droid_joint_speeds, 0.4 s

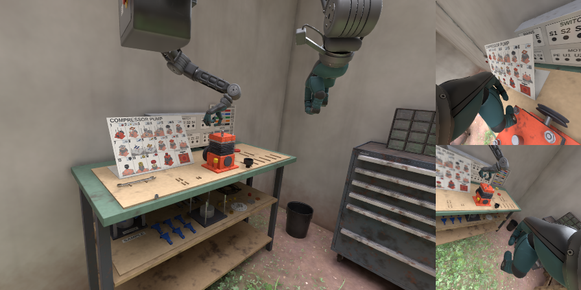R joints 116 -3 133 133 101 80 5, 295 -379 382, 0 1 -100, 65 76 0, 7, tips 17 31 106, 18 62 107, 7 44 74, -10 40 66. L joints 53 47 -84 93 82 -102 -149, 373 285 237, 0 0 -100, 96 -29 0, 7, tips 19 -32 106, 18 -62 107, 7 -45 69, -10 -42 61. Torso joints 699. Base. Camera -175 -735 425, 49 84 -24, 87 -49 6

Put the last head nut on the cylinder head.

[0.00, 0.00, 0.00, 0.00, 0.00, 0.00, 0.00, 0.94, 0.000, 0.000, 0.000, 0.000, 0.000, 0.000, 0.000, 0.000, 0.000, 0.000, 0.000, 0.000, 0.07, 0.02, -0.08, 0.03, 0.05, 0.02, 0.02, 0.93, -0.003, -0.001, 0.000, 0.000, 0.000, 0.000, 0.000, 0.004, 0.011, 0.000, 0.005, 0.013, 0.001, 0.000, 0.000, 0.000]
